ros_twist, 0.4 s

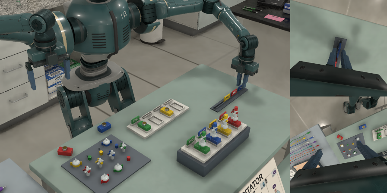R 320 -358 289, 0 0 -100, 0 100 0, 110. L 438 488 40, 0 -1 -100, 98 19 0, 16. Base. Camera 1382 -754 946, -67 50 -55, 59 81 1

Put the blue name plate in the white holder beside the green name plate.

right_twist: {linear: {x: 0.000, y: 0.000, z: 0.000}, angular: {x: 0.00, y: 0.00, z: 0.00}}
right_gripper: {position: 0.110}
left_twist: {linear: {x: 0.000, y: -0.001, z: -0.014}, angular: {x: 0.00, y: 0.00, z: 0.00}}
left_gripper: {position: 0.009}
cmd_vel: {linear: {x: 0.000, y: 0.000}, angular: {z: 0.000}}
